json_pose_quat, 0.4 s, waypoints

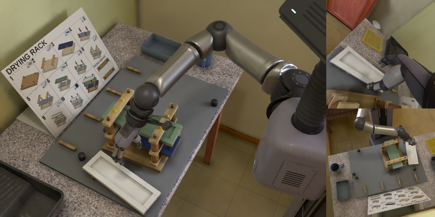R 478 16 161, -3 -6 -100, 49 87 -7, 61, tips 13 3 104, 20 76 105, 5 76 106, -8 34 55. Base. Camera 208 558 1055, 19 -63 -75, -95 -31 1
{"arm": {"position": [0.478, 0.016, 0.161], "rotation": [0.008, -0.254, -0.967, 0.034], "gripper": 0.061, "thumb": [0.013, 0.003, 0.104], "index": [0.020, 0.076, 0.105], "middle": [0.005, 0.076, 0.106], "ring": [-0.008, 0.034, 0.055]}, "base": [0.000, 0.000, 0.000]}

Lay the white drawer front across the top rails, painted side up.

{"arm": {"position": [0.487, 0.037, 0.058], "rotation": [0.005, -0.168, -0.985, 0.038], "gripper": 0.060}}
